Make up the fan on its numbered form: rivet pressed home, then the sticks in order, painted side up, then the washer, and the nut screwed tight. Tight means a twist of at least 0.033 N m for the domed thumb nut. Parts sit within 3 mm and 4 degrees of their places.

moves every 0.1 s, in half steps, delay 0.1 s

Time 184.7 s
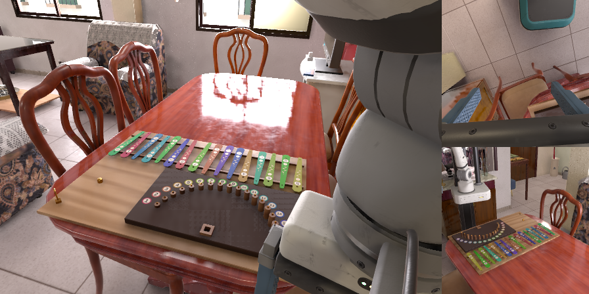C530 R525566276500600500415500552110e448462252

hold
B503500500
B511500500
B521500500
B530500499
B538500499
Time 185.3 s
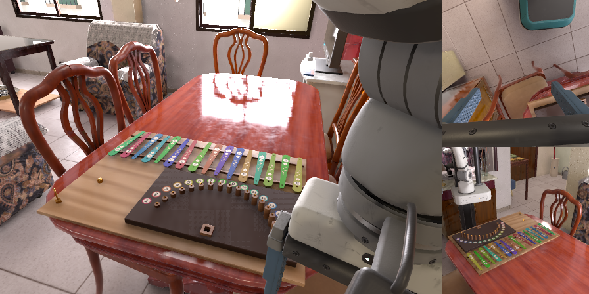C530 R529566283500600500415500552110e452462259

B543500499
B546500499
B547500498
B545500498
B540500498
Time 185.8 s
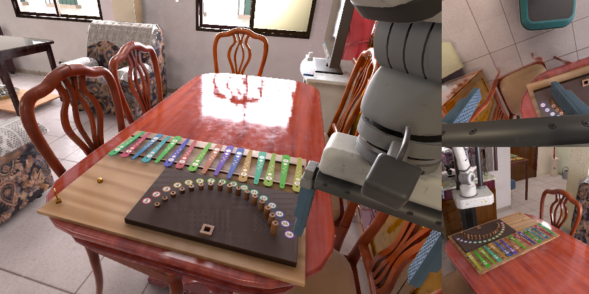C530 R540566302500600500415500552110e462462276

B533500498
B524500498
B513500498
hold
hold
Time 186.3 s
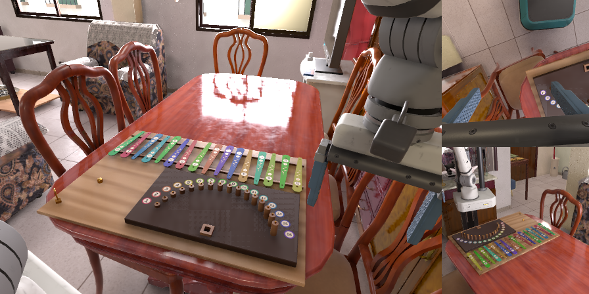C530 R547566313500600500415500552110e470462289

hold
hold
hold
hold
R488500507500500500460 B500500500
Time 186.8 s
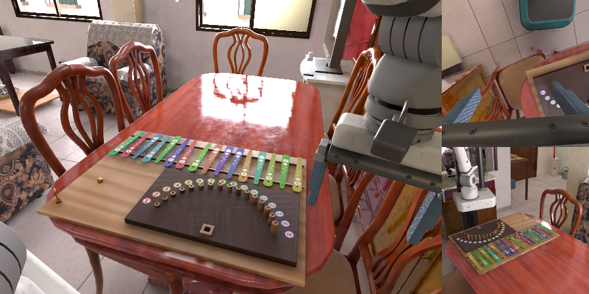C530 R547566313500600500415500552110e470462289

R471500514500502500460
R444498529500504500460
R421498541500506500460
R404498551500508500460
R394500556500510500460
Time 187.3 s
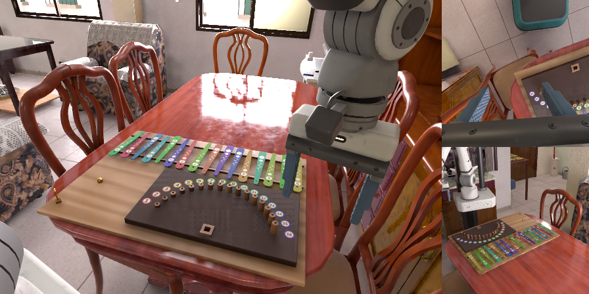C530 R533566320501600500417501555077e462460289

R390500556500510500460
R388500557501508502460
R388500557501508502464
R388502557501510502500
R387510556501510502500
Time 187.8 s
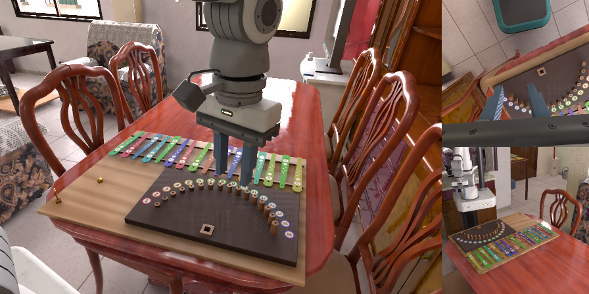C530 R504567335501600500422501562032e447458284

R387520556501508502500
R387532556500508503500
R386540557500508503500
R386544557501510502500
R384544555501510502500
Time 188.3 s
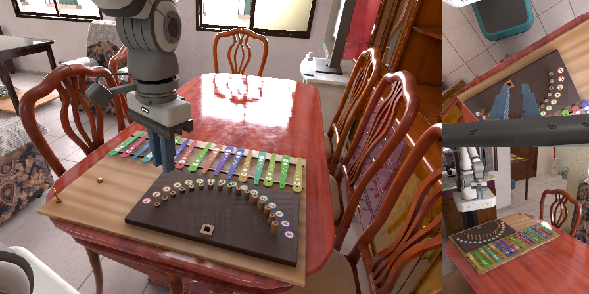C530 R474574350501600499427501568018e444458283

R386544554501508502500
R386544554501508502500
R384544555501510502500
R383544554501510502500
R383544554501508502500
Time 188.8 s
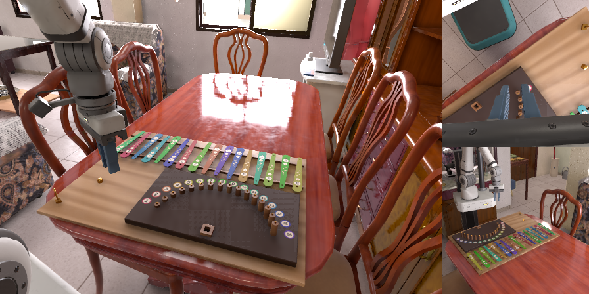C530 R443586365501600499433501575018e443459299

R385544553501508502500
R385546553502510503500
R386546551502510503500
R392544549501508502500
R403544544501506502500
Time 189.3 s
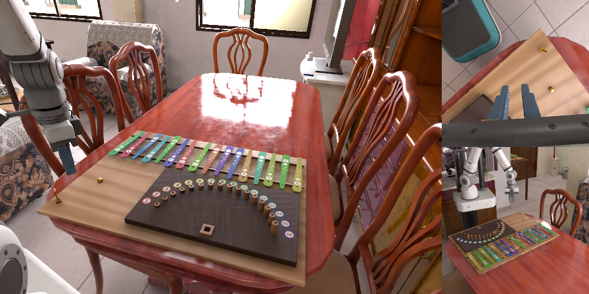C530 R413598378501600500440500580018e431466320

R427544532500506503500
R454540522
R478528511
R494518505
hold
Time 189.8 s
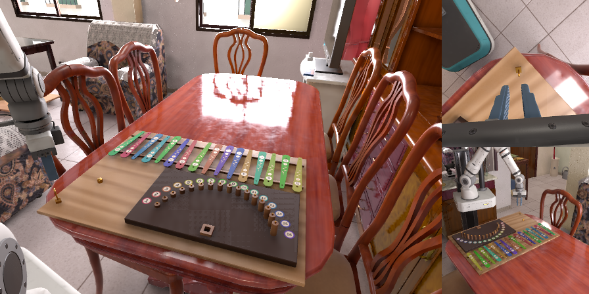C530 R399607384500600500442500582018e421475332

R500502500
hold
R500500500
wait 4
R495514504502498499500
R489530506502496499500
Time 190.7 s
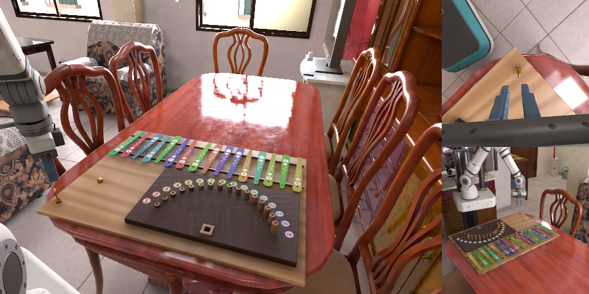C530 R399608385500600500442500582018e420475333

R489546506500496500500
R495554504
R498552501
R500544500
R500530500
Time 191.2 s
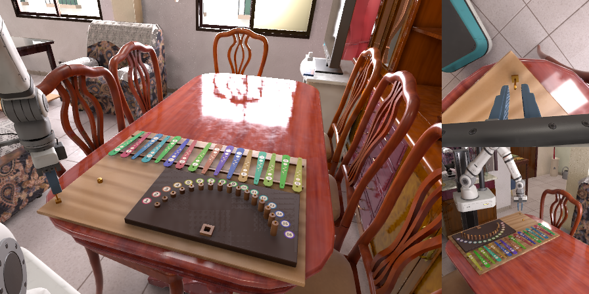C530 R397620386500600500440500580018e416482341

R500516500500500500482
R500506500
R500502500
hold
R500498500
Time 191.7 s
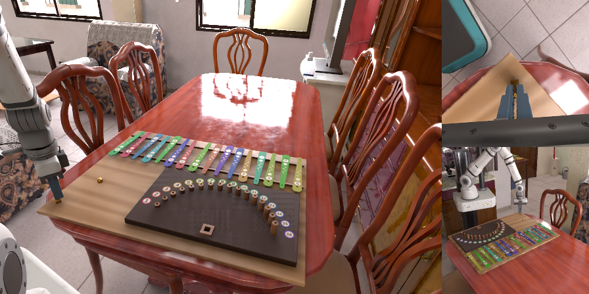C530 R397624386500600500440500580003e415485343

R500484500
R502466499
R510442497500498500500
R525426494500494500500
R555430484500490500500
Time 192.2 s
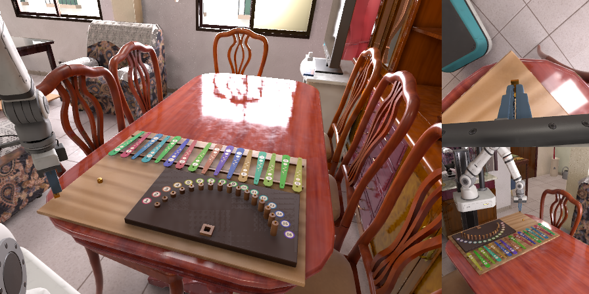C530 R399615385500600500440500580002e419478336

R585448477500484500500
R610472474499480498500
R623490469499478498500
R627498466499476498500
R629500467499476498500
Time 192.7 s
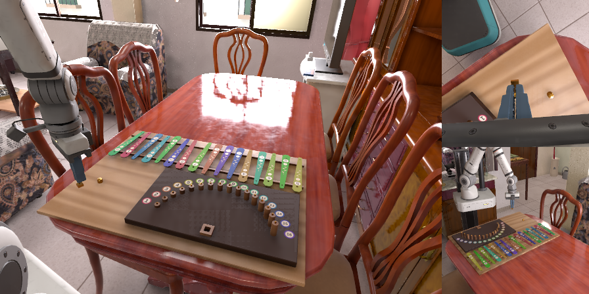C530 R425606378499600500427499568002e436469327

R629502467499476498500
R629502467500476500500
R629500467502476499500
R629500467500476497500
R628500468500476497500
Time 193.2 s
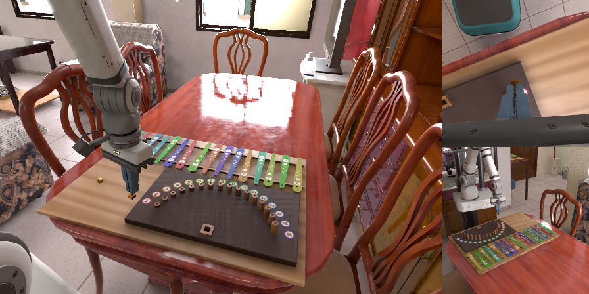C530 R456606370499600500415499552002e449467323

R628502468499476498500
R625506467499478498500
R616514472499480498500
R589530479500484497500
R559544486500488497500
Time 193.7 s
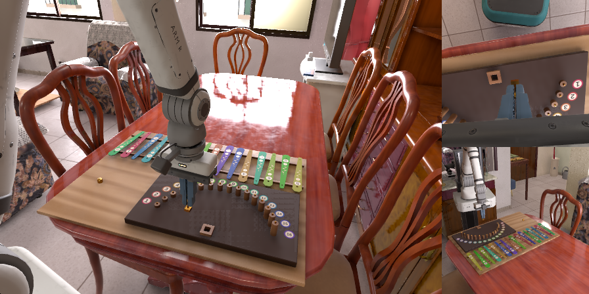C530 R489607361499600500406499534002e465469320

R530542493499494498500
R509530498
R500516500
hold
hold
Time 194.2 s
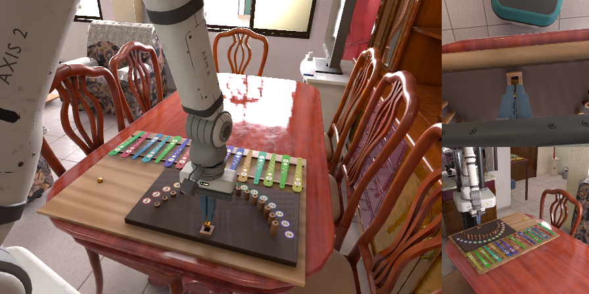C530 R497615359500600500404500528002e473474326

hold
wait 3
R502508499
R500516497
R500516497
R500512500
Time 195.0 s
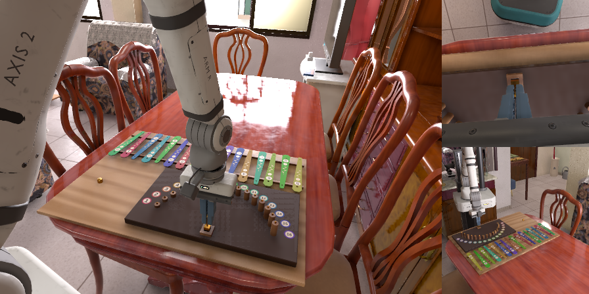C530 R497618359500600500404500529002e474475327

R500510500
R500510500
R500512500
R500514500
R500520500
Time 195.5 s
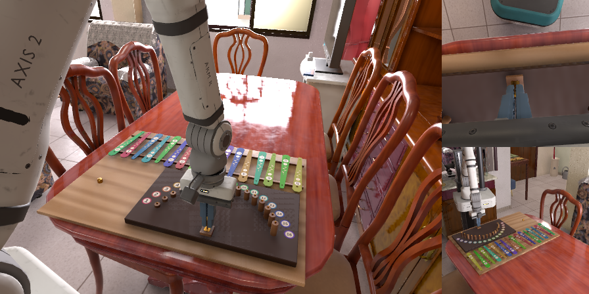C530 R497620359500600500404500529002e475476329

R500526500
R500526500
hold
hold
R500516500
R500508500
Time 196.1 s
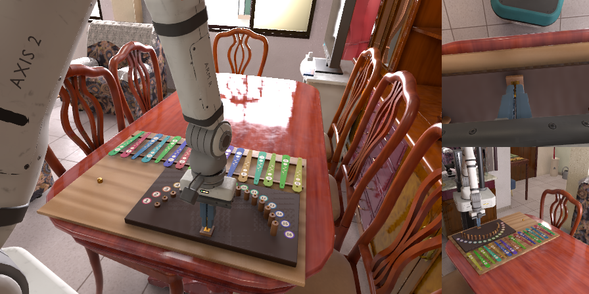C530 R497620359500600500404500529002e476477329

R500502500
R500498500
hold
R500496500
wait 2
R500498500500500500514
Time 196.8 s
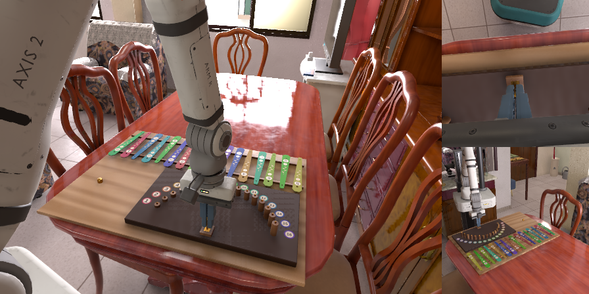C530 R497620359500600500404500529002e475476328

R500496500
R500484500
R500466500
R497452502
R492446509500500500512
R478462531
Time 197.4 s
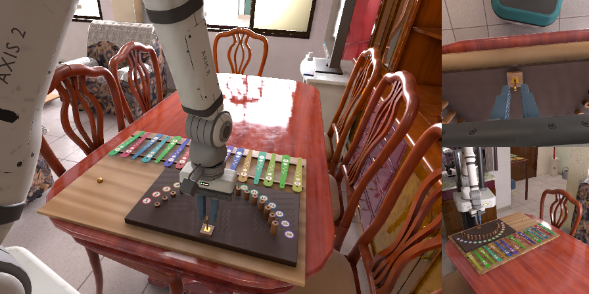C530 R497614359500600500404500529016e472473324

R462484556
R443498582
R432500597
R427500606
R423500609
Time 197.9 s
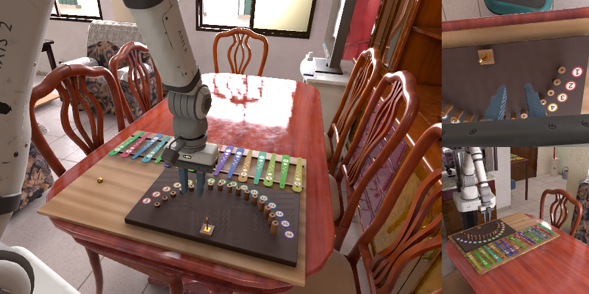C530 R485608376500600500404500529028e464473329

R425500610
R425500610
R425502610
R423502609
R423500609
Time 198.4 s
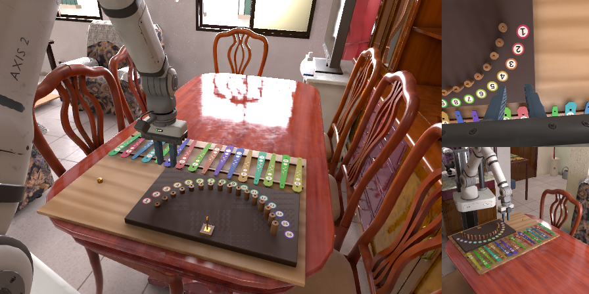C530 R465608406500600500404501529028e453481344

R425500607501498502500
R426500609
R426502609
R423506609
R427514606
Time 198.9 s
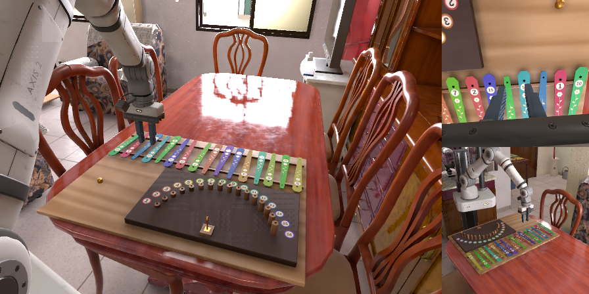C530 R445608435500600499404500528028e443496360

R436524595
R448532578
R467528549
R483518525
R494506509
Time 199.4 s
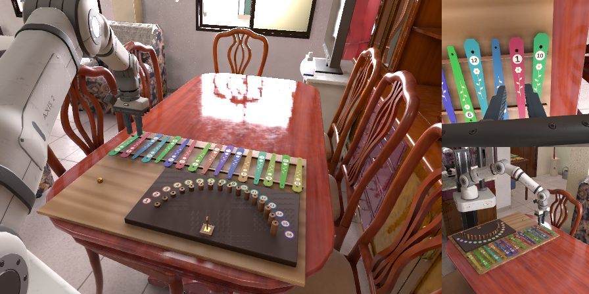C530 R429615458500600499404500528028e435519373

hold
hold
hold
hold
hold
R501516502
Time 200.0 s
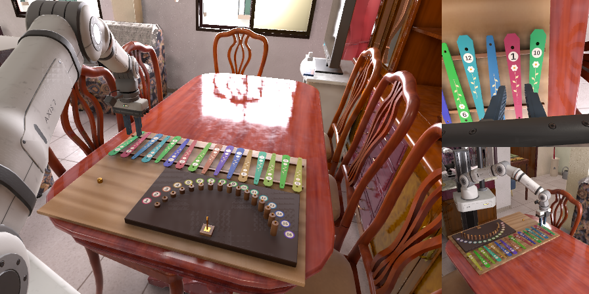C530 R429615459500600500404500528028e435521373

R501534502
R501542502
R501540502
R501530502
R500522500
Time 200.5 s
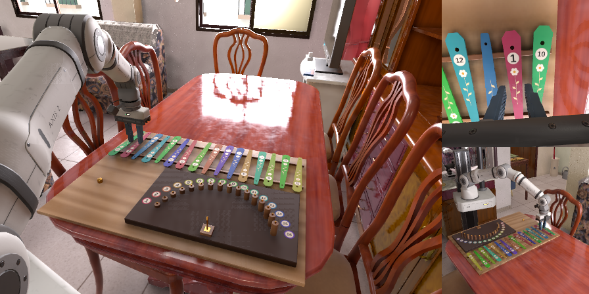C530 R429624459500600500404500528028e435526375

R500512500
R499506498500500500487
hold
hold
hold
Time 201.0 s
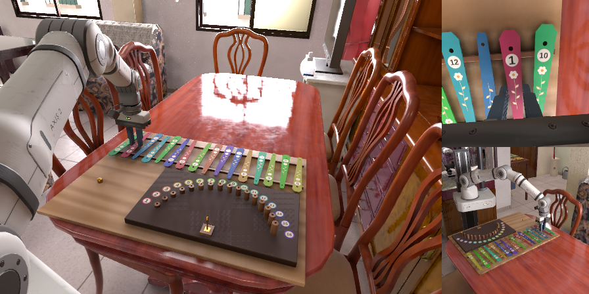C530 R429627459500600500404500528021e435528376

R500498500
R500484500
R503466498
R510440483500508500500
R520422463500522500500
R536424434500540500500
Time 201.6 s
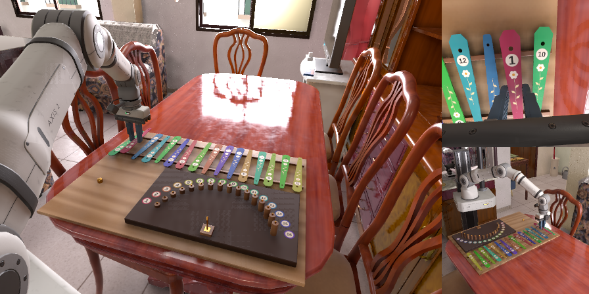C530 R430618457500600500405500532020e436517372

R550444409500554500500
R560470393499564498500
R563488387497568500500
R565498383498568501500
R564500381500570500500
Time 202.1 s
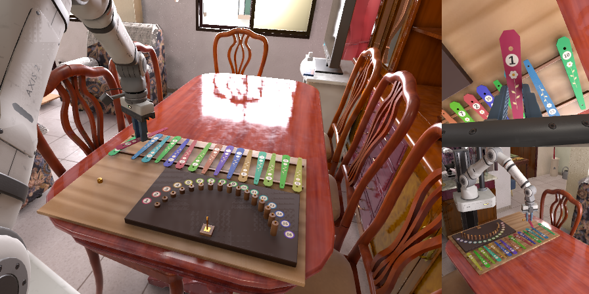C530 R443608434500600501431500572020e442495358

R564498381499570498500
R563500384497568500500
R563500384497568500500
R565500383497570500500
R565502383500570500500
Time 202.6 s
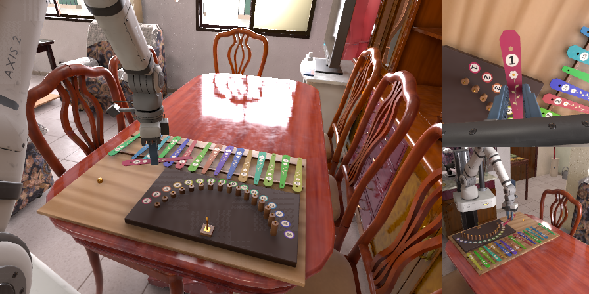C530 R460608402500600500489499599020e451479342

R563506387500568500500
R557512398499560498500
R547516416499550498500
R530514446497532500500
R514508472497516500500
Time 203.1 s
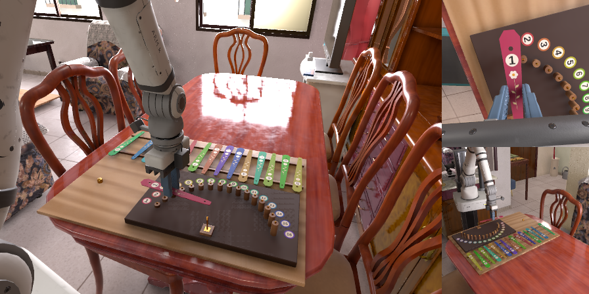C530 R476610372500600501548499587020e460471328

R506502491500506500500
hold
R500500500
hold
R500500500
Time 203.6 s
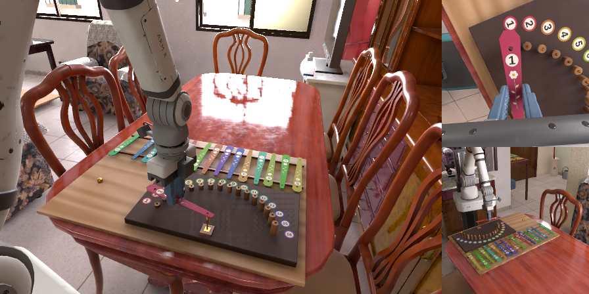C530 R477611370500600500552500585020e461471328

hold
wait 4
R500504500
R500508500500502500500
R500512500
R500514500
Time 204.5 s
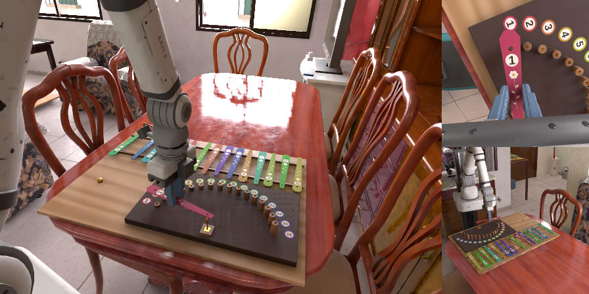C530 R477612370500600500553500585020e461472328

R500518500
R500522500
R499524498
R499524498
R500524500
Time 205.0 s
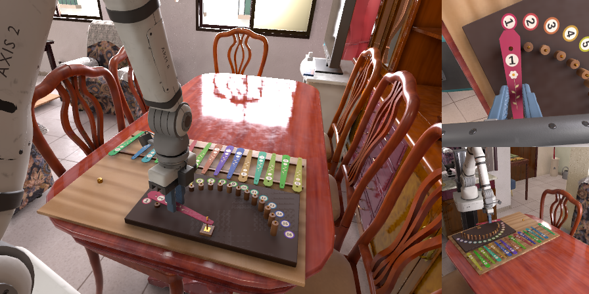C530 R477617370500600500553500585020e463475333

R500524500
R502518499
R502510499
R500504500
hold
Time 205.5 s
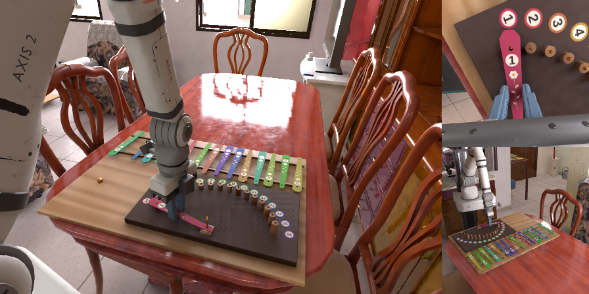C530 R477622370500600500553500585020e464478337

hold
hold
R500500500500500500510
R500500500500500500508
hold
hold
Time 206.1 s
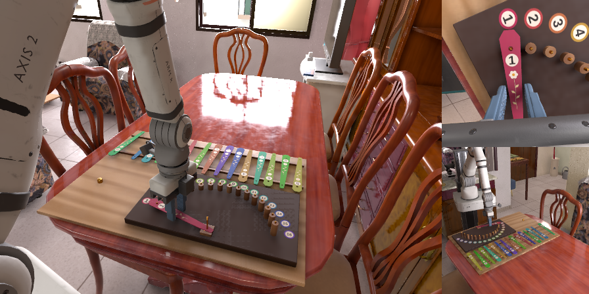C530 R477623370500600500553500585030e464478337

R500492500
R500480500500498500500
R499460513500490500500
R499440533500476500500
R498440561500456500500
